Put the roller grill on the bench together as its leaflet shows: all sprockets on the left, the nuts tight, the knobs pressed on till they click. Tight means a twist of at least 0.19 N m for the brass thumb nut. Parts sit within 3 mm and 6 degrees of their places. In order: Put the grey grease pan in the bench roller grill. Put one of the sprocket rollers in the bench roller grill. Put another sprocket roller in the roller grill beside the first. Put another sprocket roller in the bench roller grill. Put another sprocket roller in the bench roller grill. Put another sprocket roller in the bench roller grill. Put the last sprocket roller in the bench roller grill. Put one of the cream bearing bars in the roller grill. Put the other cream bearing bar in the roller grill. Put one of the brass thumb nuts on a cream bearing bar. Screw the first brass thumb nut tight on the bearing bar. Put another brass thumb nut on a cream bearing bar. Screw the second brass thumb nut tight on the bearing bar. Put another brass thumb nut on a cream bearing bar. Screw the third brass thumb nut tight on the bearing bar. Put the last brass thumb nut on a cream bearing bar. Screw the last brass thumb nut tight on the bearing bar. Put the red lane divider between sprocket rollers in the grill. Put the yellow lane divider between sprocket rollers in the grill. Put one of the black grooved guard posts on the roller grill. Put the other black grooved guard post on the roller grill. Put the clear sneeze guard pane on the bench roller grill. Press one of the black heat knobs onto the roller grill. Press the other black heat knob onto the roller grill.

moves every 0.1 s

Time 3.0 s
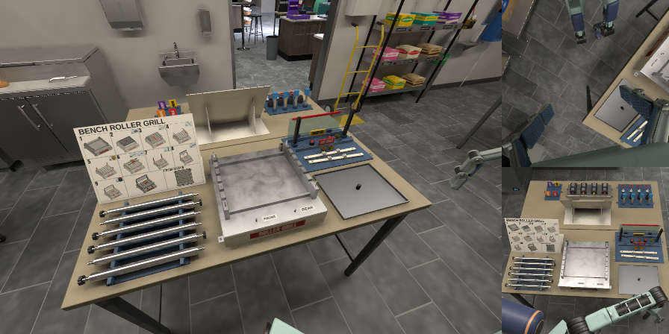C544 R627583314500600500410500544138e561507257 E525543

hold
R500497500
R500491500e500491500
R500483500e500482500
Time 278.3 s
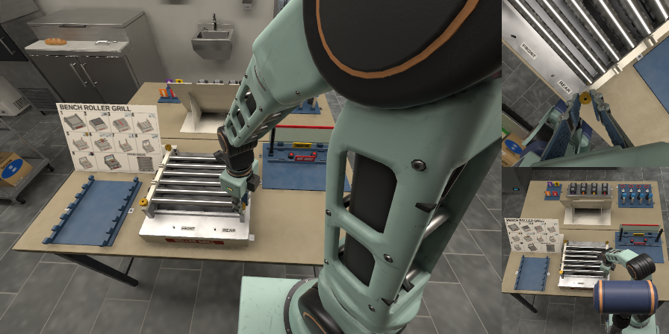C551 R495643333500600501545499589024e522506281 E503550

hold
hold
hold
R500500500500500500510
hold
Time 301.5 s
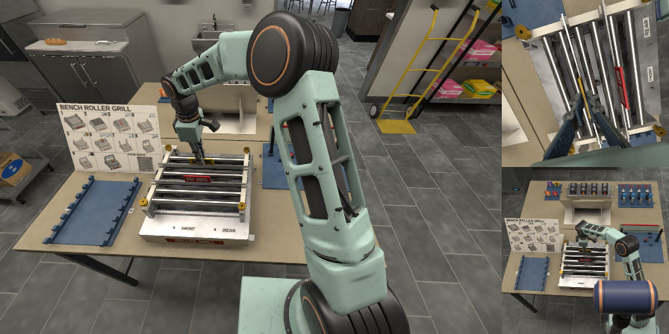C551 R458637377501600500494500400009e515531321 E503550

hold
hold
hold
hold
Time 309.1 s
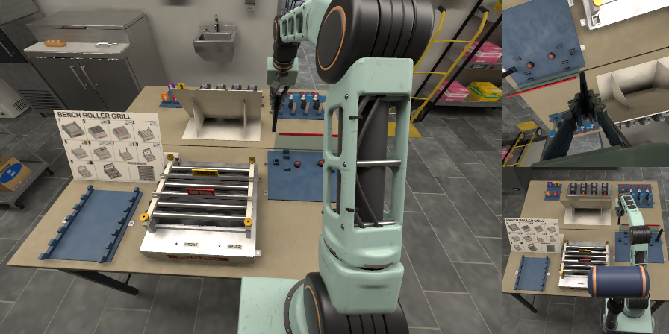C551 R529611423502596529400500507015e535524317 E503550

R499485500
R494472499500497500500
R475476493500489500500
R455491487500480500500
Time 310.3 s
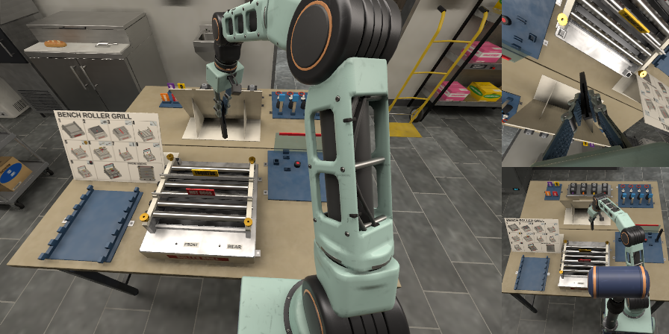C551 R475609409481596522428501431015e526524317 E503550

R443507485499475501500
R444508484500475501500
R442508484500474501500
R442508484500474501500
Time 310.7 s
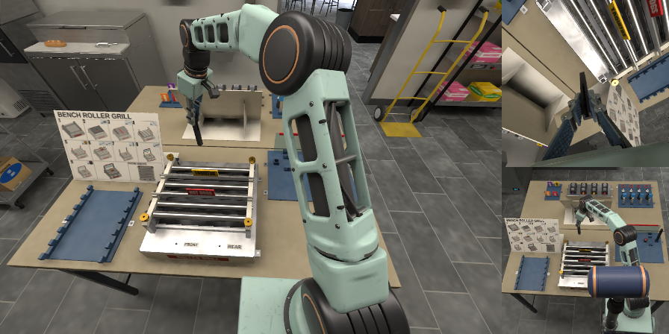C551 R450612403474596512459500409015e518532323 E503550

R443508485500475501500
R447510486500477501500
R463515490500484500500
R483519495501492500500
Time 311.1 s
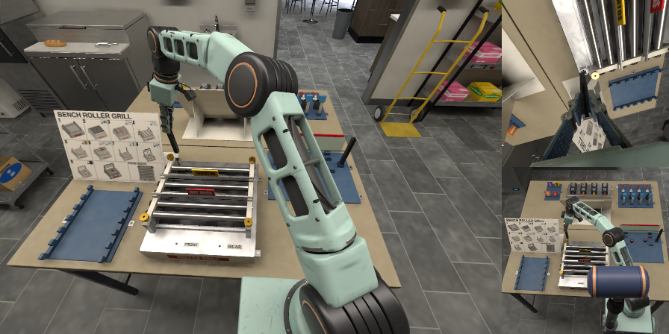C551 R428617397472596502491499400015e506545329 E503550

R495516499
R500511500
R500507500
R500504500
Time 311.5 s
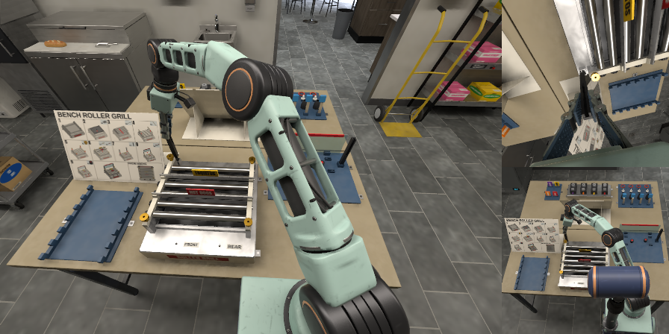C551 R427622397471596502493500400015e505547330 E503550

R500501500
R501501500
hold
R500500500
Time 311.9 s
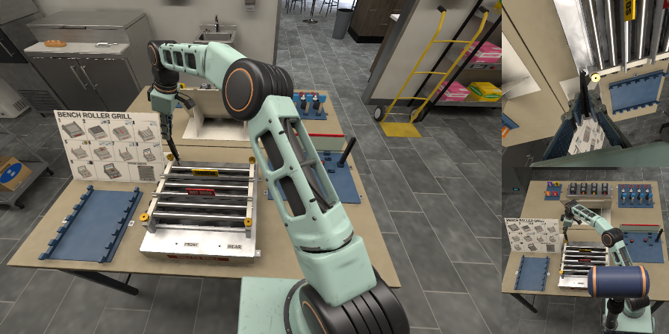C551 R427623397471596502493500400015e505547330 E503550

hold
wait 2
R500500499
R498500498
R497502498
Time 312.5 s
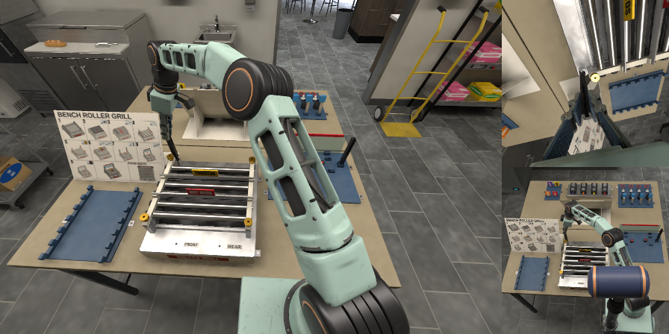C551 R426623397471596502493500400015e505547330 E503550

R498504499
R500505500
R501505500
R500505500
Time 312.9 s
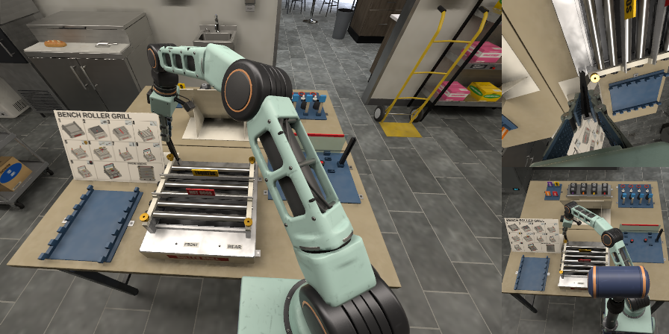C551 R426625397471596502493500400015e505547330 E503550

R500506500
R500506500
R500505500
R500505500
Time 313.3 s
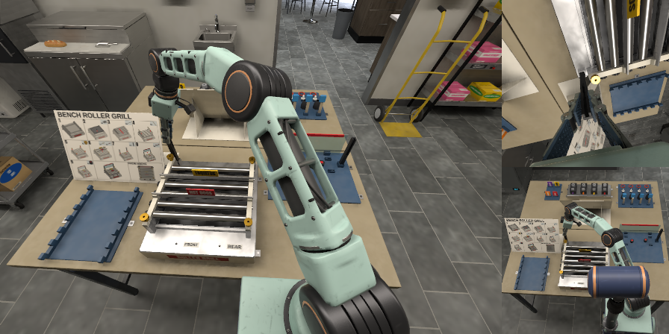C551 R426628397471596502493500400015e505548330 E503550

R500505500
R500505500
R500505500
R500505500
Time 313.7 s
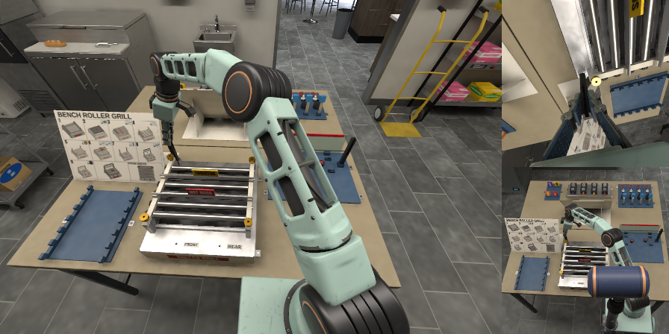C551 R426630397471596502493500400015e505548331 E503550

R500505500
R500505499
R500505499
R500505500
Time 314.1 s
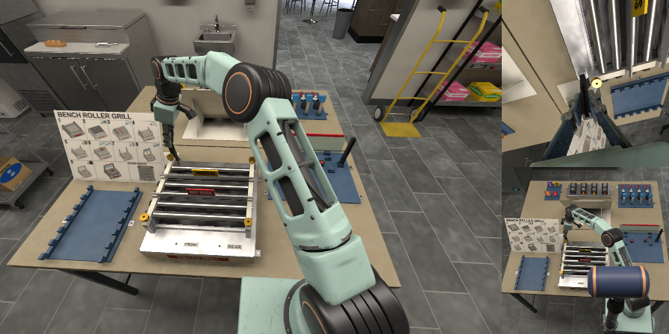C551 R426632396471596502493500400015e505549331 E503550

R500505500
R500504500
R500502500
hold
hold
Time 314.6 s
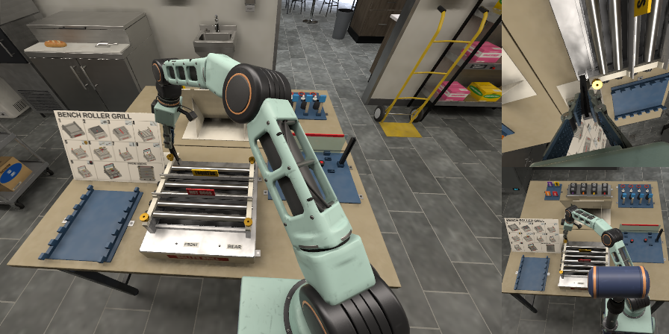C551 R426634397471596502493500400015e505549331 E503550

R500502500500499500513
hold
hold
R500499500
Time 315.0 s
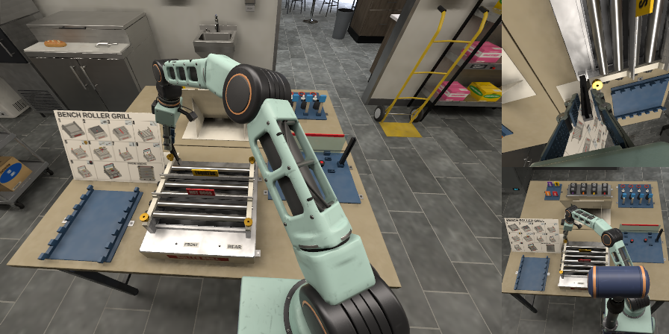C551 R426634396471596502494500400028e505550331 E503550

R500490500
R500476501
R500459500
R500446500
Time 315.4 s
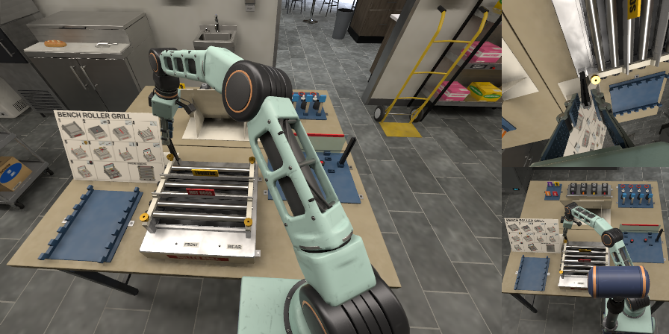C551 R426625396471596502494500400028e505547330 E503550

R511447500500503500500
R531461500499508500500
R549480501499512500500
R558496502500514500500
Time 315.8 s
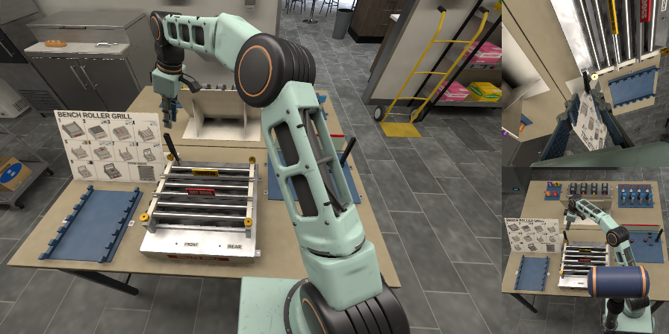C551 R437608397471596505483500401028e513535325 E503550

R562506502500515500500
R562507501499515500500
R563507502499516499500
R564507502500516499500
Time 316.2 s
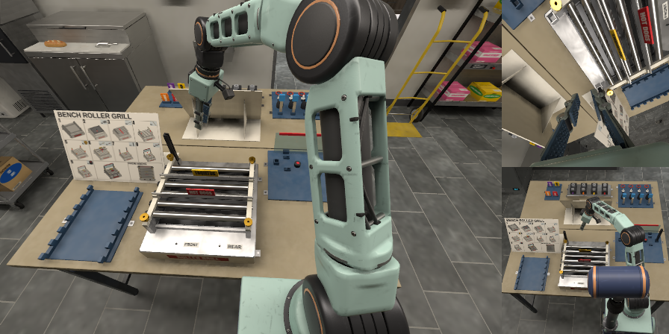C551 R465610397473595512460500408028e528523315 E503550

R563508501500515499500
R562507502499515499500
R562507502499515500503
R562507502499515500500
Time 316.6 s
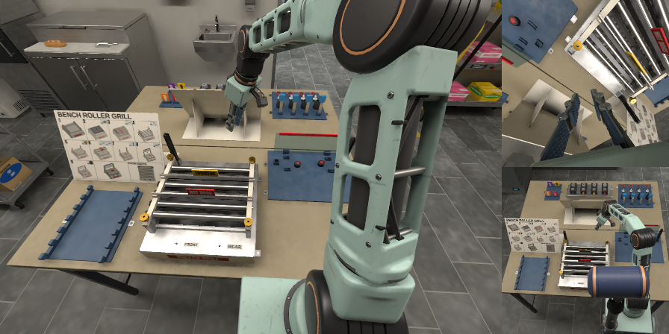C551 R493613397476595518440500420030e538516307 E503550

R562507502499515499500
R562507502500516499500
R564508502500516499500
R563507502500515499500
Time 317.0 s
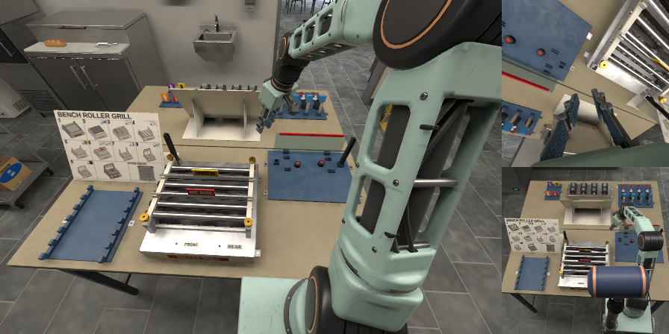C551 R520616398481595523423500436031e544514302 E503550

R563508502499516500500
R562507502500516500500
R564507502500516499500
R562507502500515499500
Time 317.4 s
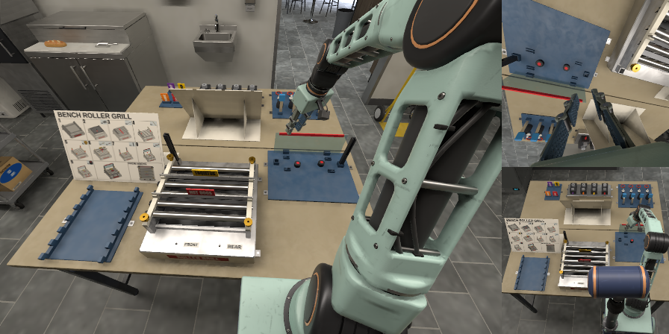C551 R544619398486595526411500454031e551514300 E503550

R562507503500515500500
R562507502500516500500
R563507502500516499500
R564507502500516499500e520510506
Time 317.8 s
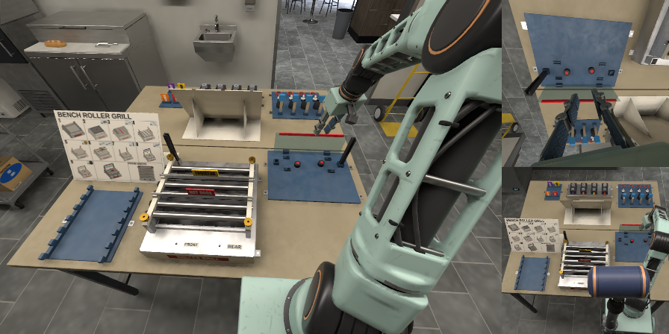C551 R575622398493596529402500478031e558517302 E503550

R563507502500516500500e521511507
R563507502500516500500e520512509
R556508502500514499503
R543511501500510499500
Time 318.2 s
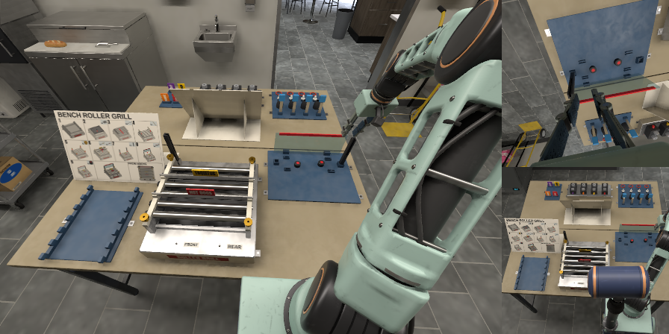C551 R601626399499596529400499501031e567522306 E503550

R527512500501507499500
R510511501
R501508500
R499505500
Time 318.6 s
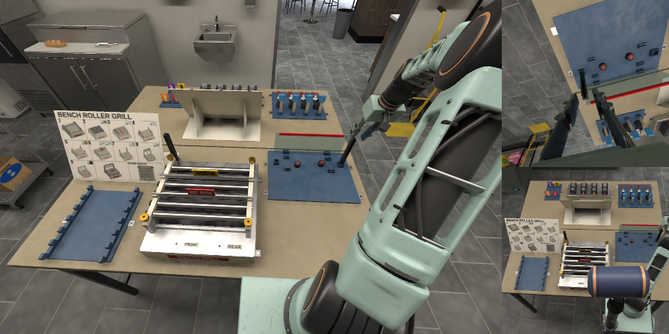C551 R608630399502596530400500507034e570525308 E503550

R500503500
hold
hold
hold
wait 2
